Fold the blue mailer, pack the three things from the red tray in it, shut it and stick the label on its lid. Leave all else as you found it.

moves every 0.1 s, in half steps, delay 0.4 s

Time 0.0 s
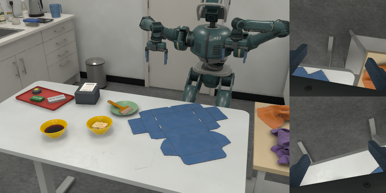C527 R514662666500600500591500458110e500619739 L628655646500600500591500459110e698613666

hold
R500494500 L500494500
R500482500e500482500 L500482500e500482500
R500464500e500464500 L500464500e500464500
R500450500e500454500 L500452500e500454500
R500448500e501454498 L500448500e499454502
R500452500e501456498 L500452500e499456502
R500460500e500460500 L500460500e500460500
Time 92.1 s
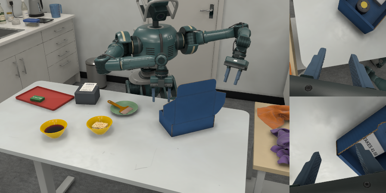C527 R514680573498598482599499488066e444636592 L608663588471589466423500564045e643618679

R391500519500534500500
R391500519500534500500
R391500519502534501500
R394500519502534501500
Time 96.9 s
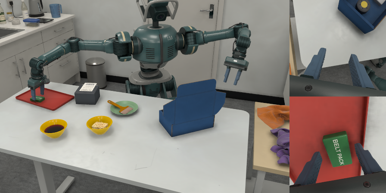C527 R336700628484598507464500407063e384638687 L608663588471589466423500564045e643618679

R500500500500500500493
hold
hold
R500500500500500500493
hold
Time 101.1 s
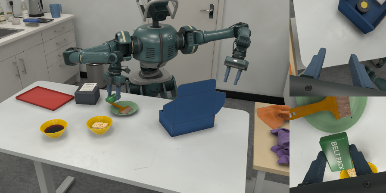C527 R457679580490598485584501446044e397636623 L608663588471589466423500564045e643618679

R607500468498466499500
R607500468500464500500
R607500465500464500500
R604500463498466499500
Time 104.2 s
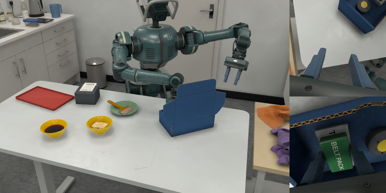C527 R538700552506598484594500535053e466645591 L608663588471589466423500564045e643618679

R499430502500502500493
R493410502501506498500
R486410501505512497500
R474434499510522495500
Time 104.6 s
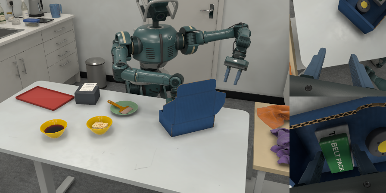C527 R538699553506599484594500535053e466645591 L608663588471589466423500564045e643618679

R466462497512530492500
R463480497513532490500
R462486499515532492500
R462488499515534492500
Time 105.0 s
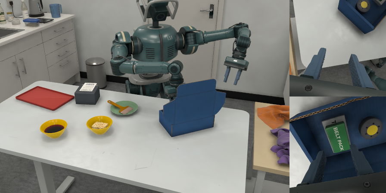C527 R536681553507599486596497529046e464637591 L608663588471589466423500564045e643618679

R462490499513534490500
R464488496513532490500
R466486494516532490500
R467484490516534490500
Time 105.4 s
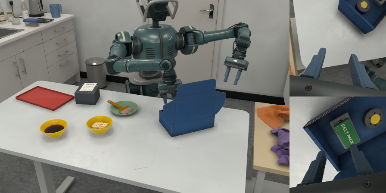C527 R528676553511599494599489505046e458636591 L608663588471589466423500564045e643618679

R469486487513534490500
R471484485513534490500
R475482483513532490500
R476482479515532492500
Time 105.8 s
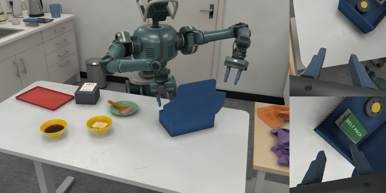C527 R520674552518598501596483479046e450636591 L608663588471589466423500564045e643618679

R477482478515534492500
R477482475513534490500
R478480473513534490500
R480480475513532490500
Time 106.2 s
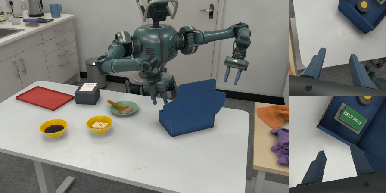C527 R514670548525597505587480454046e445637592 L608663588471589466423500564045e643618679

R480480475513532490500 L498500496499502502500
R480480475513534490500 L490498478497506503500
R482480474513534490500 L483494456495508503500
R487484473513532490500 L476494445495510506500
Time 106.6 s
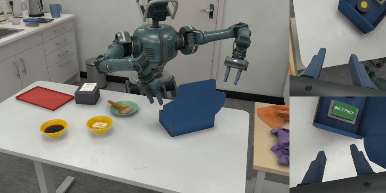C527 R510666543534594508571481432046e443636592 L608663588471589466423500564045e643618679

R492486472513532490500 L476494445495512506500
R502488473515534492500 L476494445495512506500
R511492475515534492500 L477494444495510506500
R519496474513532490500 L477492444493510505500
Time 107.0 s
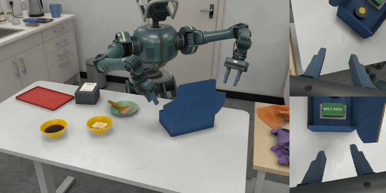C527 R506662538542590509551484415046e442635592 L606662582468588465426500567045e642618675

R526498473513532490500 L478494446493512505500
R531500474513534490500 L478494446495512506500
R529500475512532492500 L479494450495510506500
R519500484508520494500 L486496467
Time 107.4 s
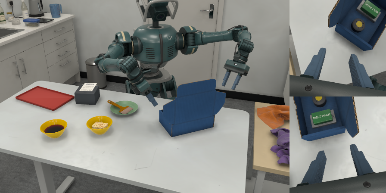C527 R506659532550586507528491404046e445634592 L601661570461585465432499573045e637618664

L495498488
hold
hold
R517526502 L485524490
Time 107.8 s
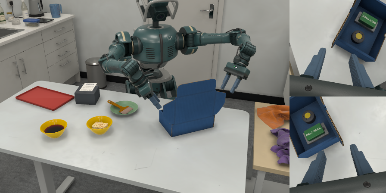C527 R512660527557582503505500400046e450634591 L597660559455582465438500579045e631620653

R536548504500500500474 L471548478500500500475
R543560505 L465562473
R537554503 L471554475e483518477
R523534501 L481532486e489508488
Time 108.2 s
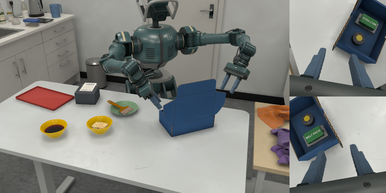C527 R513660527557582502504500400046e451634591 L596660558455582464438500578045e630620652

L493512496e497500497
hold
R500500500500500500460 L502500501500500500480
R500500500
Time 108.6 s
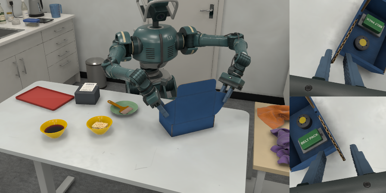C527 R521671528557582503504500400046e454639591 L590671553455582465438500578020e627624646

hold
hold
hold
hold
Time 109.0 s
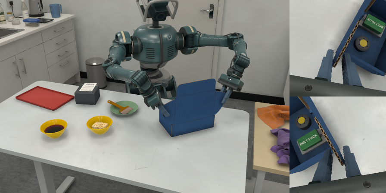C527 R522672527557582502504500400017e454640591 L590672553455582464438500578013e627624646

R498500499499502502500 L502498501500496500500
R496500505499516502500 L498498506500484500500
R495500512499530502500 L494498510500472500500
R496500517499536502500 L491498513500464500500
R498500517499536502500 L491498513502462501500
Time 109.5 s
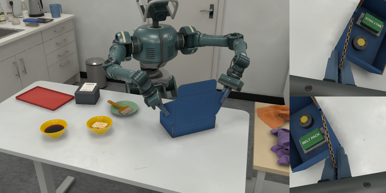C527 R522672528557582503504501400003e455640591 L589672553455582465438500579003e627624646

R498500517500536500500 L491500513502464501500
R498500517500536500500 L488500514502464501500
R501498517500536500500 L487498512502464501500
R503498515500536500500 L488500511502464501500
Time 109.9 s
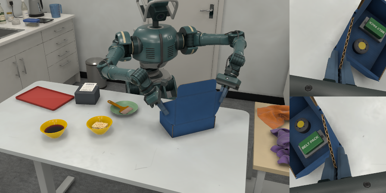C527 R521672530557582493487500401002e446642592 L588672554462582457426501567002e629621650

R503500515500536500500 L488500511502464501500
R503500515500536500500 L487500510503464500500
R505498512500536500500 L486500507503464500500
R506498511500536500500 L488500505502462501500e476480485
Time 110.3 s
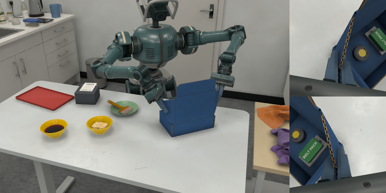C527 R522672533553582478462500407002e438643594 L586672557474582448411501546002e629614653

R509500511500534500500 L487500502502462501500
R509500508500534500500 L489500501502464501500
R509500508500536500500 L487500500502466501500
R512500508500536500500 L487502500502464501500
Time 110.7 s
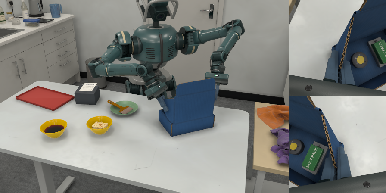C527 R522672536546582465439500421002e435642595 L583672559488582443402501521002e625607652

R512500508500534500500 L487502500502464501500
R512500508500534500500e528484492 L487502500502464501500
R512500508497534497500e526488494 L486504501499466502500e478494486
R511502509493532496500 L486506504493468499500e463488479
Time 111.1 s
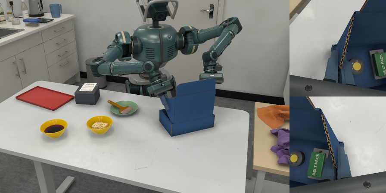C527 R524672538535582455421500439002e438640594 L581672559503581442400500495002e620603648

R504508514482520493500 L488510508484480497500e478494486
R498512517475506489500 L491514513475492492500e502512494
R496514517469500490500 L493518518471500491500e520530496
R496516517468500488500 L494518516469500490500e518536492
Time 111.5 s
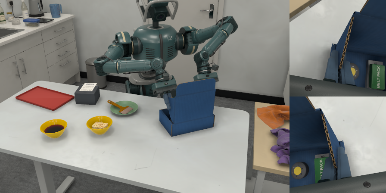C527 R526672539522581446408500462002e443638592 L578672559519581444405500469002e612601643

R496518517468498488500 L494520516469500490500
R495518515469498487500 L494520513469500490500
R498516511475498489500 L495518512475500492500
R502512510484498491500e490510505 L496514507483500496500
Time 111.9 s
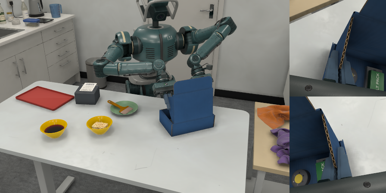C527 R526674542522569431404501471002e441641593 L576674561529569433408500460002e611602641

R508510512488498492500e507450492 L498512506487500497500
R508512512490498494500e522388484 L496512505488502495500e498510493
R511516515491494495500e549354486 L496510502490502497500e492512491
R503514508494496498500e574340500 L494508500491502498500
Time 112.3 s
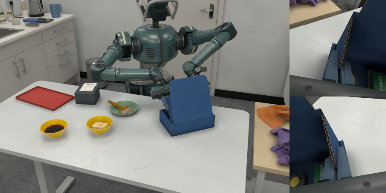C527 R525677545527550417405501470003e435648595 L575677564534549420408498460002e611608638

R504518511497496497500e603346515 L494508500494502498500
R496516505497496497500e620362532 L494508500494504498500
R492512501498498499500e592408531 L494506500497504497500
R491508498e538462517
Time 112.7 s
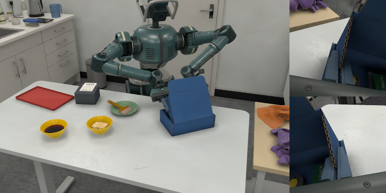C527 R525679547528539412404502471003e440630593 L575679565536539415408497460002e609612636

hold
hold
hold
L500502497502502501523
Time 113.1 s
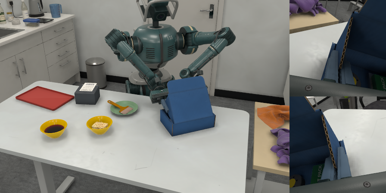C527 R525679547530533410405502469003e462603598 L575680566536533413408497460002e608614634

hold
hold
hold
hold
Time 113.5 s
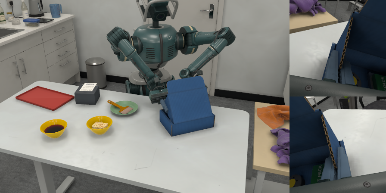C527 R525679547530533410405502469003e463602599 L575680566536533413408497461002e608614634

hold
L495494515
L483478551502498501500
L482464569502492507515
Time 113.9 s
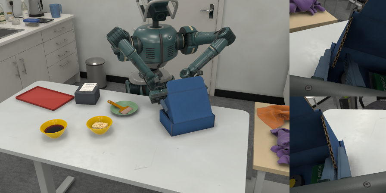C527 R525679547530533410405502469002e463602598 L574680566535534413408497462025e608614634

L505460549504484517500e519472524
L529462522508478525500e531472535
L539462510508474528500
L540462506509474529500
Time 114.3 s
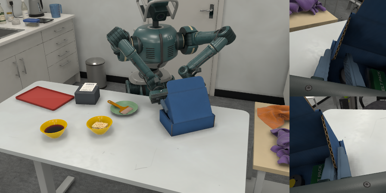C527 R525679547530533410405502469002e463602598 L572677573535535413408496461026e609612635

L537464503509474529500
L536464502508474528500
L531466498508474528500
L526466491508476528520
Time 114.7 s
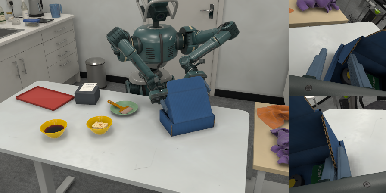C527 R525679547530533410405502469002e462602599 L578669578542546421418482446040e615607641

L520466486508476528500
L516468482508474528500e499488507
L510470477508474528500
L505470473508476528500
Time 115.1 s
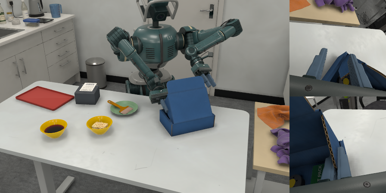C527 R525679547530533410405502469002e462602599 L585661578544559433435470431042e621605649

L504470471508476528500
L502470470508474528500
L501470469508474528500
L497472466508476528500
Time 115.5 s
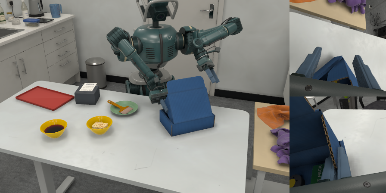C527 R525679547530533410405502469002e462602599 L588654574542572444456463418060e622604650

L495472466508476528500
L485476469508476528500
L468480470506474529500
L444488473508474528500
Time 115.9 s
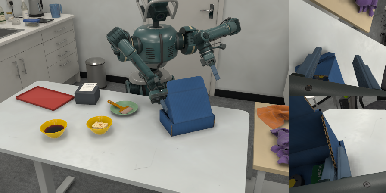C527 R525679547530533410405502469002e462602599 L588648568535583456480461410060e619603647

L414498474508476528500
L393504477508476528500
L385506477506476526500
L399512489507480522500
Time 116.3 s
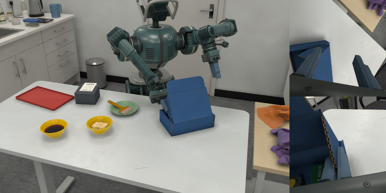C527 R525679547530533410405502469002e462602599 L583643561524591466506464407060e612604642

L436524516
L473534537502498504500
L490534536503500503500
L492534528506500502500
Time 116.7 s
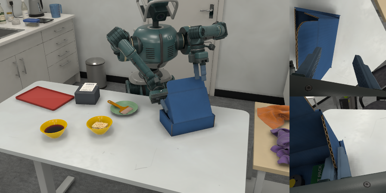C527 R525679547530533410405502469002e462602599 L561643556511596474528472408060e597605632

L493536520506500502500
L496542517507500501500
L496546517507502501500
L497548513507502501500
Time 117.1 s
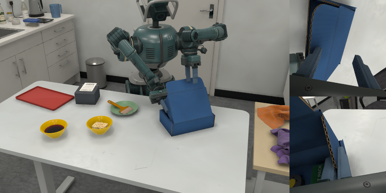C527 R525680547530532410405503469003e462603598 L555649562508597477532476408060e597607631

L502544504
L505542494507500501500
L508536488
L507534485504502501494
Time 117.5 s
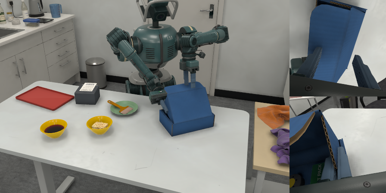C527 R525680547531533411405503468003e462603598 L553657566506598481532480408059e600610631

L506528487504502501500
L510532482503500500480
L510534477
L512534474
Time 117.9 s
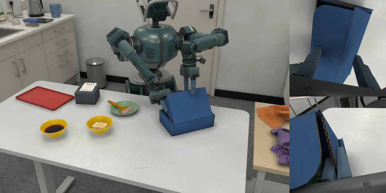C527 R525680547531533411405503468003e462603598 L554663565505599485533484407060e599614630

hold
hold
L504514495500500500497
hold
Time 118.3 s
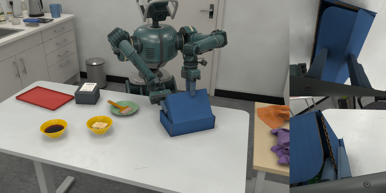C527 R524681546528533410404501470003e463603598 L555666562504599487532487406038e598616628

L504514498501500498496
R503496503503498497519 L504514498501500498490
hold
L503512500502500501506
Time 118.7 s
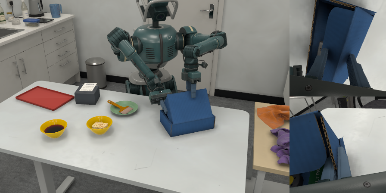C527 R524681546528534410404501471003e463603598 L555667561504599486532486406036e597617628

hold
L500510500
hold
R500500500 L500500500500500500500
